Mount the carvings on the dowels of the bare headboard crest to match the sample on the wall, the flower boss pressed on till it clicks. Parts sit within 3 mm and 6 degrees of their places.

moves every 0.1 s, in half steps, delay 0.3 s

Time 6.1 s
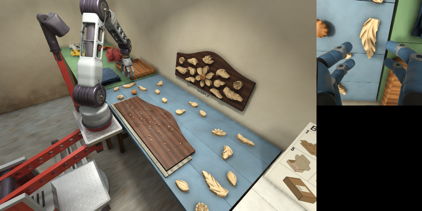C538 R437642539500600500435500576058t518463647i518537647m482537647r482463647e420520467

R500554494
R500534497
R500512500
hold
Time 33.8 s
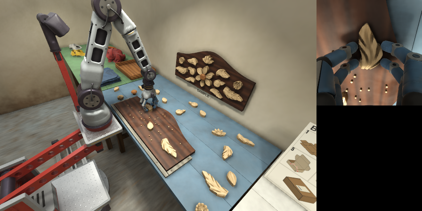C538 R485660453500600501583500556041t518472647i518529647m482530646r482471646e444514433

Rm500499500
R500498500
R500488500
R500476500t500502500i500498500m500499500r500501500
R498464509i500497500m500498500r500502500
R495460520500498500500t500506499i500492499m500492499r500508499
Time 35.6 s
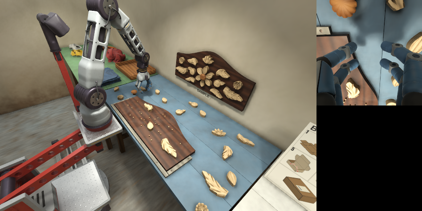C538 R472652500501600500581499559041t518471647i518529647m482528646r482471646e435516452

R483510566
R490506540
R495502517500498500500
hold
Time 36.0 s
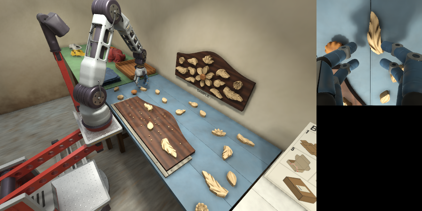C538 R466654523501600500580499560041t518471647i518529647m482528646r482471646e435523466

R500500500
hold
R500502500
R500510500
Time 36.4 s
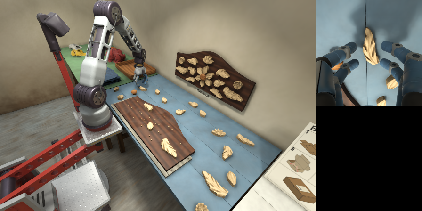C538 R464655528501600500580499561041t518471647i518529647m482528646r482471646e434525470

R500520500501502501500
R500528500
R501534501
R501532501
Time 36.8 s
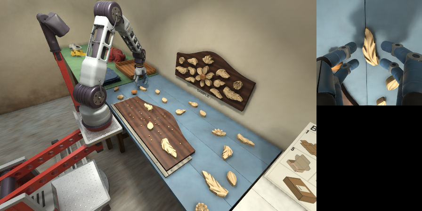C538 R464656528501600500580499560041t518471647i518529647m482528646r482471646e435525470

R500526500t500502500i500498500m500499500r500501500
R500516500t500506500i500495500m500495500r500505500
R500508500t500509500i500491500m500492500r500508500
R500502500t500510500i500489500m500490500r500511500
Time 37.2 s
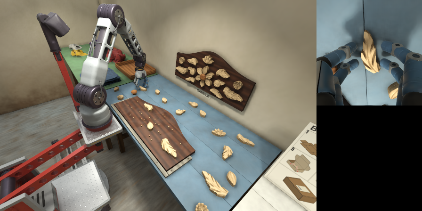C538 R465663529500600501580499560041t518471647i518529647m482528646r482471646e437528474

Rt500505500i500495500m500496500r500504500
Rt500501500i500495500m500501500r500499500
Rt500503499i500497499m500495498r500505498
Rt500506498i500492497m500489497r500511497
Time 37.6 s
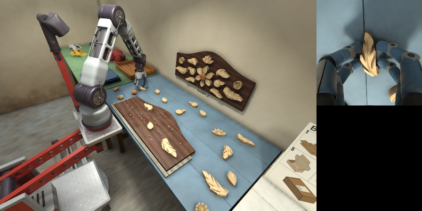C538 R464665528500600501580499560022t518481647i518519647m482524647r482477647e437529475

Rt500510496i500488495m500484495r500516495
R501498499500502500500i500487495m500484495r500516495
R505488488500508500500r500516495
R513474474500520500500t500507498i500490497m500487496r500514496
R526456448500540500500t500505498i500492497m500489497r500511497
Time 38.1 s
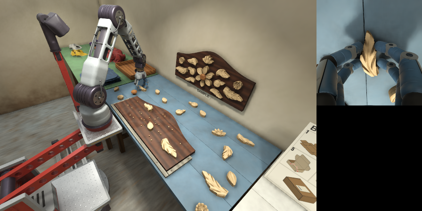C538 R464665528500600501580499560019t518483646i518517646m482523647r482477647e437529475

R536446422500558500500r500512497
R542448400500572500500
R546462388497580500500t500506498i500491497m500488497r500513496
R544480381497584500500t500507498i500490497m500487496r500514496
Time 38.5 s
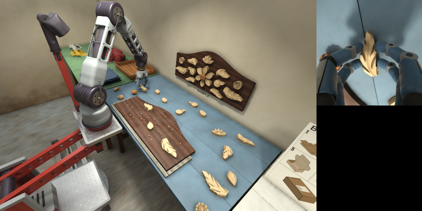C538 R469658520501600501591499541019t518482646i518518646m482523647r482477647e437525469

R540494379499586499500t500508497i500489496m500485495r500515495
R536500378499586499500t500509497i500488496r500516495
R534500377499584499500
R530500376499584499500
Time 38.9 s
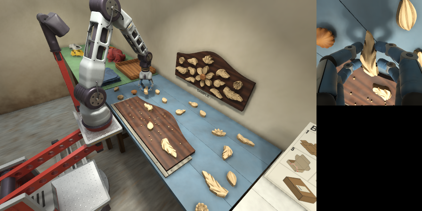C538 R478651496500600501599500483019t518483646i518517646m482523647r482477647e437517452

R527500376497586500500t500508497
R523500374497586500500
R521502373499586499500
R518500373499586499500
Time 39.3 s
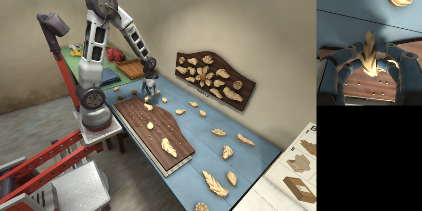C538 R485651470501600501569500428018t518483646i518517646m482523646r482477647e438513439

R516500373499586499500
R510500374497584500500
R509502372497584500500
R504502371497586500500
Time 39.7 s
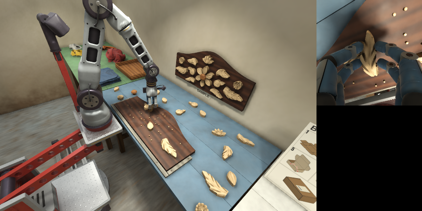C538 R490651443501600501513500401019t518483646i518517646m482523646r482477647e438511427

R501500371497586500500
R500500373497584500500
R499500374497584500500
R496500385497576500500
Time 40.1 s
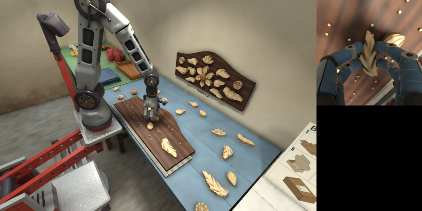C538 R491651416501600500451501413018t518483646i518517646m482523646r482477647e437511417

R496502401496564499500
R497510429496546499500
R498518458497528500500
R501522482499514501500
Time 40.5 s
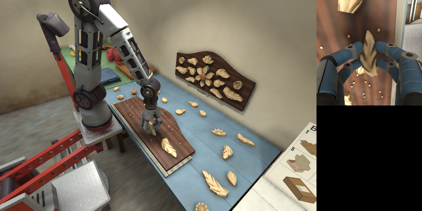C538 R490651390501600500411501454019t518483646i518517646m482523646r482477647e438511408

R501522493t500505498i500492497m500489497r500511496
R501514499
R500504500499498499500r500512496
R500500500
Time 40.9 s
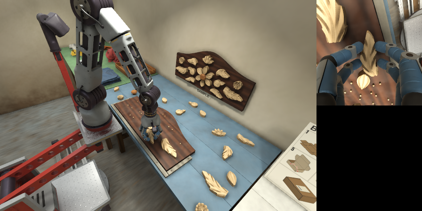C538 R490655382501600499404500472019t518483646i518518646m482523646r482477647e442513403

hold
hold
R500504500503498500500
R500510500
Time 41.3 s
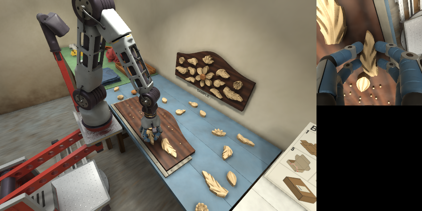C538 R490656382501600498404501471019t518483646i518518646m482523647r482477646e443513402

R500512500
R500508500
R500508500
R500510500
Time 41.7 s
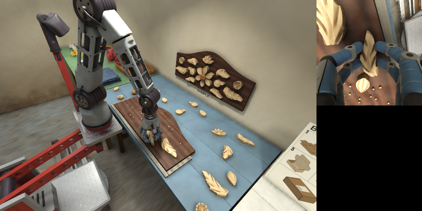C538 R490657382501600499404501471019t518483646i518518646m482523647r482477646e444514402

R500510500
R500508500
hold
R500502500
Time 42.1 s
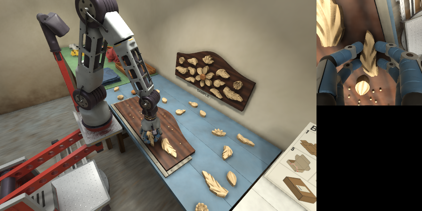C538 R490659382501600499404501471019t518483646i518518646m482523647r482477646e446515401

hold
Rt500506498i501491497m501487496r501514496
Rm501489497r501512497
Rt500502499i500496499m500495499r500505499
Rt500499500i500501500m500501500r500499500
hold
Rt500499500i500501500m500501500r500499500
Rt500499500i500501500m500501500
Rt500498500i500502500m500502500r500498500
Rt500496500i500504500m500504500r500495500
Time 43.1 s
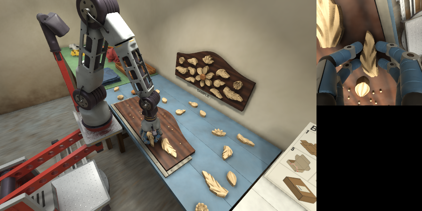C538 R490660382501600500404501471022t518481646i518519646m482525647r482475647e447515400

Rm500503500r500496500
Rt500496500i500504500m500501500r500499500
Rt500497500i500503500m500499500r500501500
Ri500503500m500498500r500502500
Rr500502500
R500490500
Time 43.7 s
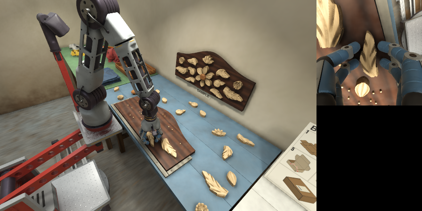C538 R490660382501600499404501471032t518476646i518524646m482528647r482472647e447515400

R500478500t500498500i500502500m500501500r500499500
R504466493500496500500t500495500i500505500m500504500r500496500
R509458484500492500500i500504500
R522466464500484500500
R538484440500474500500
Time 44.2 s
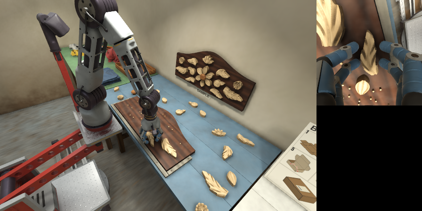C538 R490658382501600499404501471036t518474646i518526646m482526647r482473647e445514401

R553498416501464501500
R562500400500456500500
R567500391500452500500
R569500387499450499500
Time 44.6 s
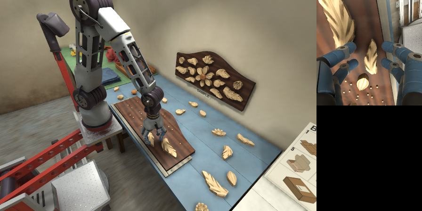C538 R495651375501600500409501459045t518469646i518530646m482530647r482470647e443514400

R569502387497450500500
R567502388497450500500
R569502389499450499500
R570504388499452499500
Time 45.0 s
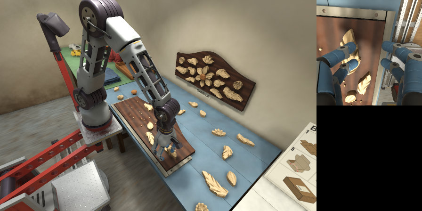C538 R509651352501600500428501431045t518469646i518530646m482530647r482470647e453521387

R570508388499452499500
R569512389500450500500
R562512397499454499500
R555514410499460499500
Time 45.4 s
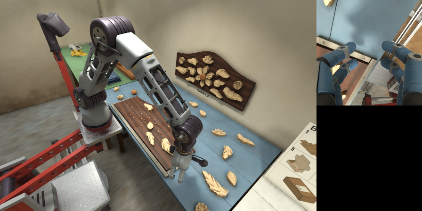C538 R524652328500600500457500410045t518469646i518530646m482530647r482470647e464533374

R540508433499472499500
R527508459499482499500
R512502481
R505502494
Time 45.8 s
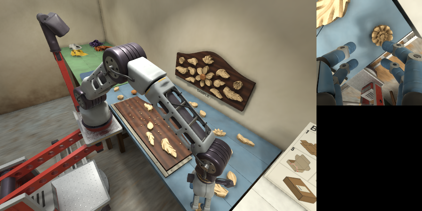C538 R537654306500600500490500401045t518469646i518530646m482530647r482470647e473549361

hold
hold
R499510499
R499520499
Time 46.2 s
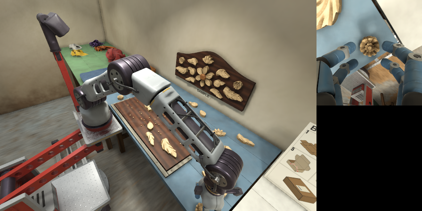C538 R541655301501600500498500400045t518469646i518530646m482530647r482470647e476555358

R499530499
R500534500
R500532500499500501500
R500526500t500501500i500499500m500498500r500502500
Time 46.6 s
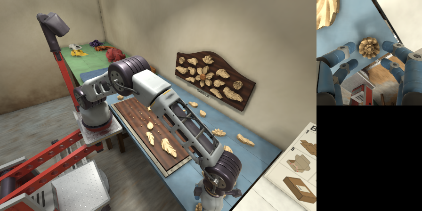C538 R541658300501600500498500400045t518469646i518530646m482530647r482470647e476556357

R500516500t500505500i500495500m500494500r500506500
R500508500t500508500i500492500m500491500r500509500
Rt500510500i500489500m500489500r500511500
Rt500510500i500489500m500489500r500511500
